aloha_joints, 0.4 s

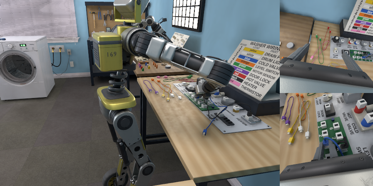R joints 68 51 -98 97 111 -31 -55, 448 -99 48, 15 70 -69, 98 -20 0, 17. L joints 39 77 -18 118 78 -70 16, 482 336 313, 68 -21 -70, -30 -95 0, 110. Torso joints 456. Base. Camera -287 -957 515, 35 85 -39, 92 -38 0
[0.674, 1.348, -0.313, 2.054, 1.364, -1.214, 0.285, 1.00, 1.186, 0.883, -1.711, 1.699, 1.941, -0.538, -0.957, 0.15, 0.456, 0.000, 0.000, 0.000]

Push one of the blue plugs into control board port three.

[0.669, 1.352, -0.312, 2.056, 1.365, -1.210, 0.286, 1.00, 1.186, 0.889, -1.705, 1.705, 1.947, -0.539, -0.962, 0.25, 0.456, 0.000, 0.000, 0.000]
